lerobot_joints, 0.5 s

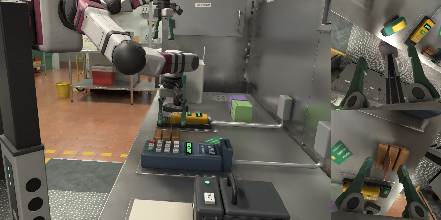R joints -10 65 105 -116 86 -34, 287 -400 84, 1 0 -100, -70 72 0, 63. L joints 97 -3 26 -160 115 -150, 523 -63 355, 0 0 -100, 0 -100 0, 100. Torso joints 904. Camera -361 -1099 397, 63 72 -28, 76 -65 3
{"right_j1.pos": -10.0, "right_j2.pos": 65.1, "right_j3.pos": 104.8, "right_j4.pos": -116.2, "right_j5.pos": 86.3, "right_j6.pos": -33.9, "right_grip.pos": 63, "left_j1.pos": 97.0, "left_j2.pos": -3.3, "left_j3.pos": 25.9, "left_j4.pos": -159.5, "left_j5.pos": 114.7, "left_j6.pos": -149.6, "left_grip.pos": 100, "t1.pos": 903.7}

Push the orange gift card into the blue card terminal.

{"right_j1.pos": -10.0, "right_j2.pos": 64.2, "right_j3.pos": 104.4, "right_j4.pos": -117.1, "right_j5.pos": 86.4, "right_j6.pos": -34.8, "right_grip.pos": 20, "left_j1.pos": 97.0, "left_j2.pos": -3.3, "left_j3.pos": 25.8, "left_j4.pos": -159.5, "left_j5.pos": 114.7, "left_j6.pos": -149.6, "left_grip.pos": 100, "t1.pos": 903.7}
